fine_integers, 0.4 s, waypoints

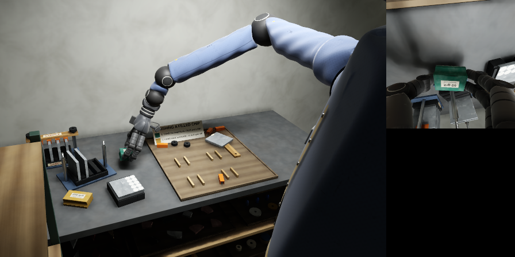R 882 -296 912, 23 43 -87, -71 69 15, 61, tips 0 -43 175, 15 40 177, -15 40 177. Camera 97 611 1654, 41 -78 -46, -87 -49 5
88201,-29631,91169,-10116,25235,4544,6123,0,-4338,17535,1517,4021,17712,-1517,4049,17745

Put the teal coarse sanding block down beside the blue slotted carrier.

90244,-30047,88830,-13869,23717,3175,4652,0,-2263,17064,1517,2409,17383,-1517,2462,17406
